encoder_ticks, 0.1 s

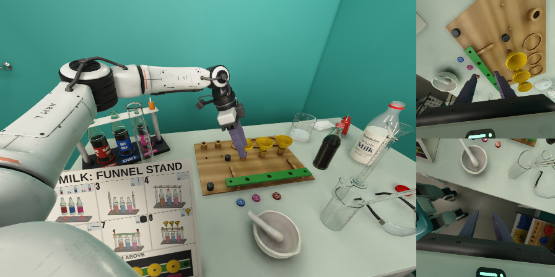R joints 126 58 -113 127 107 -74 11, 377 -190 197, 12 16 -98, 81 -59 0, 42. L joints 104 44 -109 73 -62 67 -44, 598 232 153, 16 -37 -92, 92 40 0, 53. Torso joints 392. Base. Head 36 35. Camera 141 52 528, 66 48 -57, 59 -81 0
3480,2709,763,3492,3270,1202,2168,42,3227,2548,812,2874,1348,2809,1545,53,392,0,0,2048,2458,2447

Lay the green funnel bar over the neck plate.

3480,2710,763,3492,3270,1202,2168,42,3208,2491,780,2908,1287,2685,1764,53,392,0,0,2048,2458,2447
